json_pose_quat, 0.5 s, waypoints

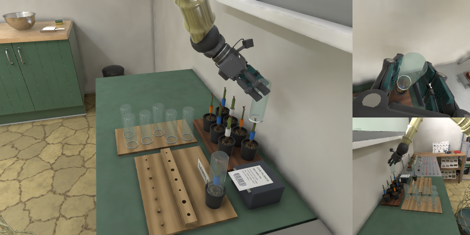R 835 -544 301, 33 -71 -62, -91 -41 -1, 45. Base. Camera 133 -760 644, 66 51 -55, 62 -79 1
{"arm": {"position": [0.835, -0.544, 0.301], "rotation": [0.234, 0.755, -0.489, 0.369], "gripper": 0.045}, "base": [0.000, 0.000, 0.000]}

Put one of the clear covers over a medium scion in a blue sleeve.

{"arm": {"position": [0.837, -0.545, 0.219], "gripper": 0.044}}
